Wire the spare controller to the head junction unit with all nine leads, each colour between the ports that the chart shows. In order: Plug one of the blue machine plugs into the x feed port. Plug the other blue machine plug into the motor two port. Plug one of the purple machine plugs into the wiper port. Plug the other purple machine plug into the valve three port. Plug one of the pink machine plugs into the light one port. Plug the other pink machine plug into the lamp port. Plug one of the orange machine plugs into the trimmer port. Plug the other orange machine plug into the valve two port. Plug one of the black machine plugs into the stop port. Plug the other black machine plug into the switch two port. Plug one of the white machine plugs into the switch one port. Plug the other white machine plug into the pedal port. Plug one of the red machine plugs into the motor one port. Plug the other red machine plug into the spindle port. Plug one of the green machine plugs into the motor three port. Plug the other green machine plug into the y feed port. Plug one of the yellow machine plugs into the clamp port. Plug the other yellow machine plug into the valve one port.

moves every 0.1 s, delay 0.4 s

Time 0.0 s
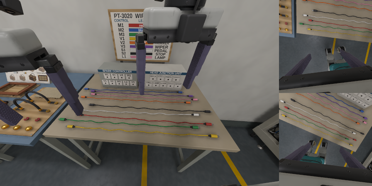C541 R517543303500600500598500520128e589489287 L444549284500600500598500520128e384494240 E489541

hold
B505500494
B516500480
B530499462
L501501504 B542498448
R501501503 B548497441
B547498441
R501500499 B540498450
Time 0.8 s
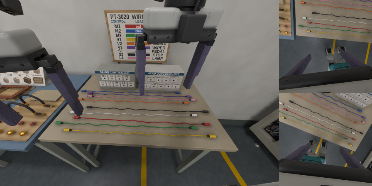C540 R517543303500600500598500520128e589489288 L444549284500600501598500520128e384494237 E489541

B528499465
B513499483
hold
R499498497 L499499496
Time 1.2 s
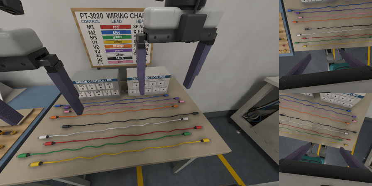C541 R517543303500600500598500520128e589489286 L444549284500600500598500520128e384494235 E489541

hold
hold
hold
L500500500
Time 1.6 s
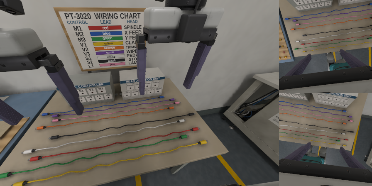C541 R517543303500600500598500520128e590490287 L444549284500600500598500520128e384494241 E489541

R500500500
hold
hold
hold
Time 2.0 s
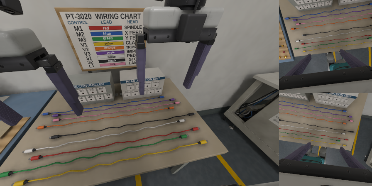C541 R517543303500600500598500520128e589489287 L444549284500600500598500520128e384494240 E489541

E513503
E534508
E554513
E556513
E539509
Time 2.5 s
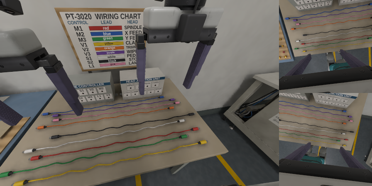C541 R517543303500600500598500520128e589489287 L444549284500600500598500520128e384494240 E489541

hold
hold
hold
hold
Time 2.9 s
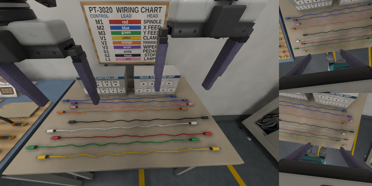C543 R530542299500600500600500502128e598488271 L454548293500600500600500502128e388493261 E499543

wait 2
R503505505500503501460 L494505505501497501460
R507512511499507502460 L486510512502493502460
R511518517498511502460 L479515519503489502460
R513523521498514503460 L474519523505486503500
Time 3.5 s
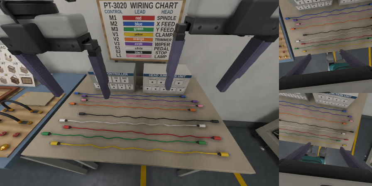C544 R535542297500600500600500495128e601488264 L459548296500600500600500495128e390493268 E503544

R515526524498516503460 L470522526506484504460
R517528525498517504460e510514503 L468524528506482504460e489510496
R517528526498518504460 L467524529506482504460e491509496
R517528527498518504473 L466523529506482504478e492511498
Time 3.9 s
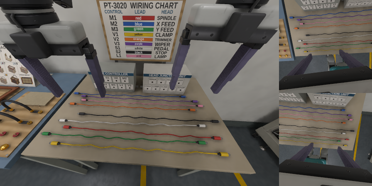C544 R538546301498600498599502485096e603491265 L454551301498600502600502505109e387495268 E503544

R517528526498517504500 L466524529506482504500e493511500
R517528526499517503500 L467524529506483504500
R517528526499518503500 L467524529506483504500
R517528527498518504500 L466524529506482505500
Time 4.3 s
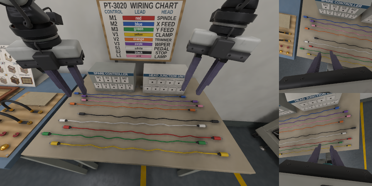C544 R545558312491600496592506460031e608498267 L440562313491599509595506531029e383500266 E503544

R517529527498517504500 L467524529506482505500
R517529527498517504500 L468524529506482504500
R517528526498518503500 L467524529506482504500e500515510
R517528526499518503500 L467524529507483504500
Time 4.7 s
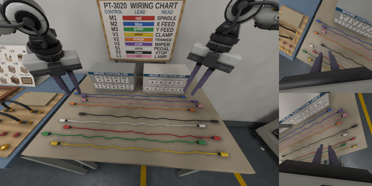C544 R552571324485599496577509437022e611505269 L425573325482598513583507556026e380506267 E503544

R517528526499517504500 L467524529507483504500
R518528526498517504500 L468523529506482505500e506517515
R517528527498518503500 L469524530506482505500
R516529527499518503500e493514511 L470526531506483504500
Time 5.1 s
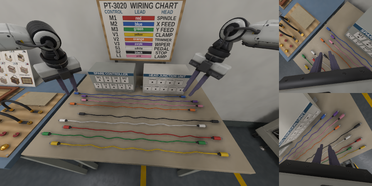C544 R560583336478597497557510419022e612512272 L410583338472595515564507577026e380511271 E503544

R517528526499517504500 L474527533507483504500
R517527526499517504500 L479528533507483504500
R515525523499515503500 L486527531506485503500
R512521520499513502500 L492523527505487503500
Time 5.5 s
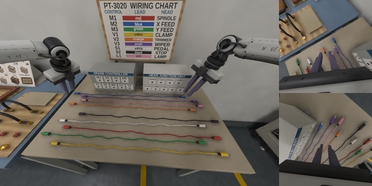C544 R567596347472596500533510406022e610520277 L396594350462591513540503591026e383518278 E503544

R510515515499510501500 L498517521504490502500
R507510510500507501500 L501512515503494501500
R504506506500504501500 L502508510502497501500
R502503503 L502504505502498501500
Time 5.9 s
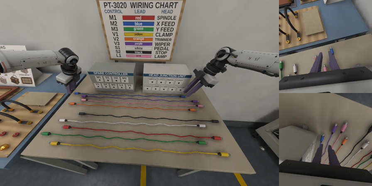C544 R574607358467594505508508401022e606528282 L386606364454588510516497599026e393525289 E503544

R500501502500501500500
L500500501
hold
hold
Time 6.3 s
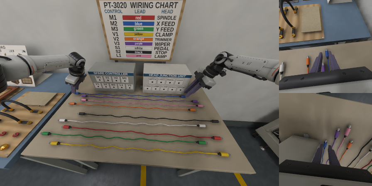C544 R577613363466594507497507400022e603533285 L385612371451587508505494600026e402531295 E503544

R499506500
R497512501
R495515501
R496513500
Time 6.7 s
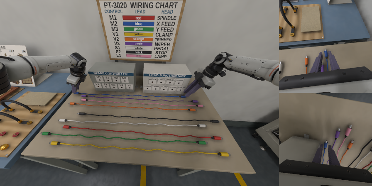C544 R577613363466594508496507400022e603533285 L385612371450586508504493600026e403532296 E503544

R497508493
R498503485
R498500483501501500500
R497500483500501499500
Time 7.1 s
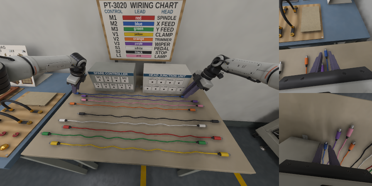C544 R576617364466594508496507400022e602535286 L385612371450586508504493600026e402532296 E503544

R498501485498500493500
R499502488497500486500
R499503492497500482500e488486507
R499503495498500481500e484490511
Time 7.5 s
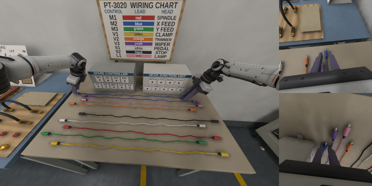C544 R575619359466594509495507400022e607534282 L385612371450586508504493600026e402532296 E503544

R499502498498500482500e481494513
R498501499497500482500
R498500500497501481500e473499516
R499500500498500481500
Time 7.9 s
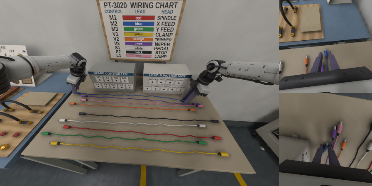C544 R575620354484598506496505400022e606528282 L385612371450586508504493600026e403532296 E503544

R500500500498500482500 L500500500
R500500500498500482500e472507514
R501500500498500482500
R501500500498500482500
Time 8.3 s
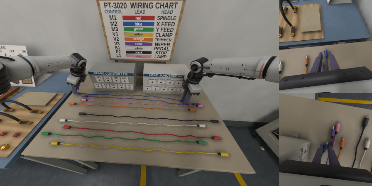C544 R574620353512599503497503400022e597526288 L385612371450586508504493600026e403532296 E503544

R501500500498500487500
R501500500499500493500
R501500500500500497500
hold
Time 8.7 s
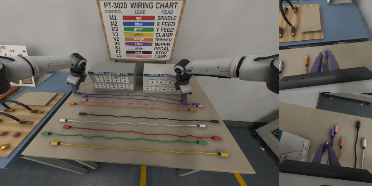C544 R574619353538593500497501400022e584527294 L385612371450586508504493600026e402532296 E503544

hold
hold
hold
L500501500
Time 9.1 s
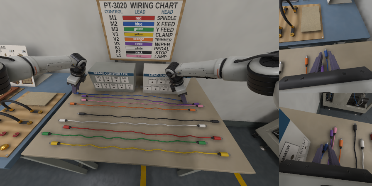C544 R574619353550587499497500400022e577529296 L385612371450586508504493600026e402532296 E503544

R500501500 L498506501
L497512502
L497514503
R500502499 L497514502499501500500
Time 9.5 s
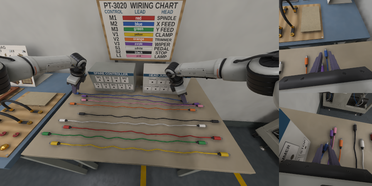C544 R574619353550587499497500400022e577529296 L385612371450586508504493600026e402532296 E503544

L498509500
Re504504499 L500505498498500500500
L500502498496500500500
R501502500500500500478 L500501497495500500474
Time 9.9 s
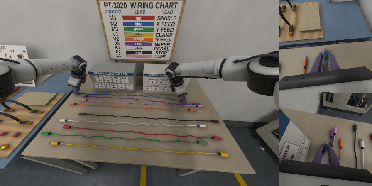C544 R574619353550587499497500400022e577529296 L384617372450586508504493600026e404535297 E503544

L500501497
L500501499498500500500
hold
R500503500
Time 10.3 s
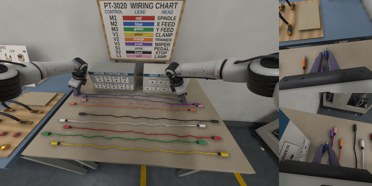C544 R574619353550587499497500400022e578530296 L384619371450587505504497600026e406537298 E503544

hold
hold
hold
hold
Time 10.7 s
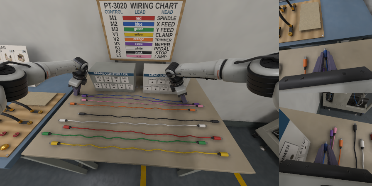C544 R574619353550587499497500400014e578530296 L383620371450587502504500600014e408538299 E503544

R497495499499498501500 L499491499500501500500
R494488498499495501500 L499480498500504500500
R489483499500491500500 L499471496500509500500
R484484500500487500500 L503466495500514500500
R480486501500484500500 L512465494500517500500
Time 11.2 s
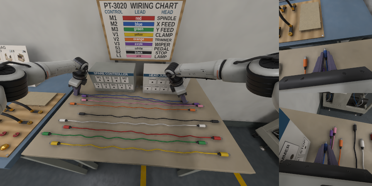C544 R574619353551586499497500400014e577530296 L383620371450587502504500600014e408538299 E503544

R478488502500482500500 L521467494499518500500
R476491503500482500500 L531474495499519500500
R474493503499482501500 L538483496499519500500
R473495503499481501500 L541490497499519500500e499487495
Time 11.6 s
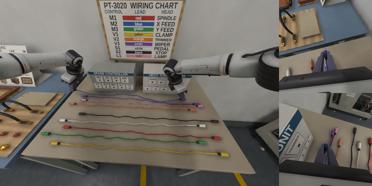C544 R569612353550587507514500401014e579525295 L384606369451587511521500598014e399529293 E503544

R474497503500481500500 L542494497499518499500
R474497503500482500500 L543496497500519499500
R473498504500482501500 L544497497500519499500
R473498504500482501500 L543497497500519500500
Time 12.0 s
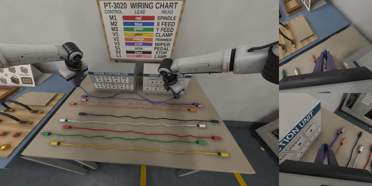C544 R558609354545587520541499409014e578520294 L399596367456586524548500588014e393520287 E503544

R474498503500481500500 L543497498500519500500
R474498504500481500500 L543497498500519500500
R474499504500482501500 L543497497499519500500
R473499504500482501500 L544497497499519499500e509494504
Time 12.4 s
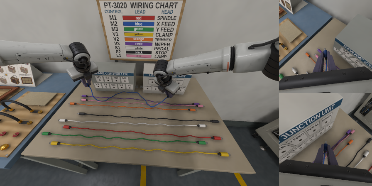C544 R546607355538587532565500424014e577518294 L418594365465587535571500570014e393517287 E503544

R473498504500481500500 L544498497500519499500
R474498504500481500500 L543497497500519499500
R474499504500482501500 L543498497500519500500
R474501505500482501500 L543498499500519500500
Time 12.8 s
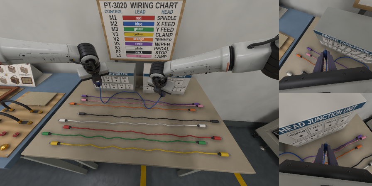C544 R534607357527587541583500445014e575517294 L437593364476587544589501547014e396516288 E503544

R475502506500482500500 L542500500500519500500
R478503507500484500500 L537502501500517499500
R482504507500487500500 L531504503500514499500
R487505508500492501500 L522507506500509499500
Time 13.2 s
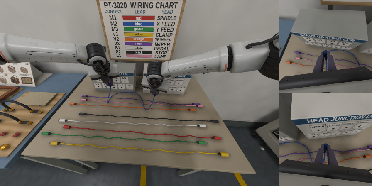C544 R523606359514587547595500470014e574517294 L456591363490587549598501519014e401514291 E503544

R491507508500496501500 L513508507500504500500
R496506507 L505507506
R499504504 L501504504
L500502502
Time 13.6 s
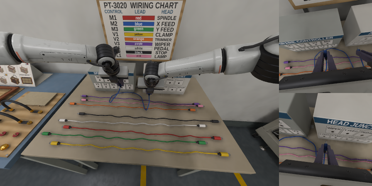C544 R514607362504587548600500492014e572519295 L471592364502587549600500496014e406515294 E503544

hold
R500500500
hold
R500500501 L500500500
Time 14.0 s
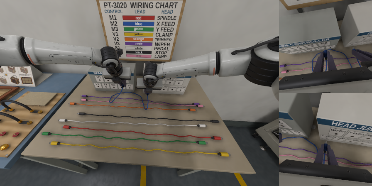C544 R512610364502587548600500494014e571522296 L473595367503587549600500494014e409517296 E503544

R500500505500500499500 L501500505
R500500510 L502500510
R500500510 L501500510500500499500
R500500509 L500500508e503498501
R500499510 L500499510
R501499512 L501499512
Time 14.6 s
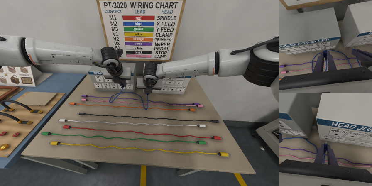C544 R512610365503587548600500494014e570522296 L473595367503587549600500494014e409518296 E503544

R501500516 L501500516
R501500517 L501500518
R501501517 L501500518
L501500513
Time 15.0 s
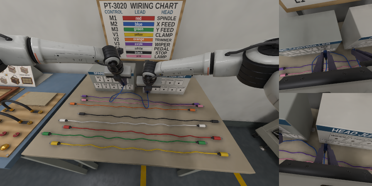C544 R512610369503588548600499494014e568524297 L474596371503587549600500494014e411518298 E503544

R501500507 L501500507
R500500500 L500500501
R500500499 L500500500
L500500500
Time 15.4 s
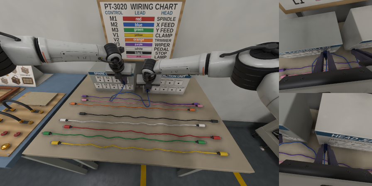C544 R512610372504589546600499494014e566526299 L474596375503588547600500494014e414519300 E503544

L500500500501500500500
hold
hold
R500500500500500500510 L500500500500500500510
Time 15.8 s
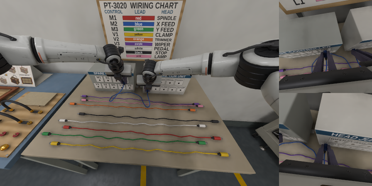C544 R512610371503588548600500494014e568525297 L474595373503587549600500494014e412518298 E503544

R500500499500500500508 L500500500500500500508
hold
hold
R500498499 L500499499
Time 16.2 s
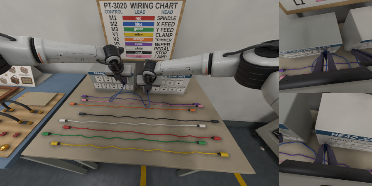C544 R512610371503588548600500494014e568525297 L474596373503587549600500494014e412518298 E503544

R500493494 L500493493
R500487487500501500500 L499486486500499500500
R502484479501505500500 L495486479501495500500
R506487475500510500500 L491493477500489500500
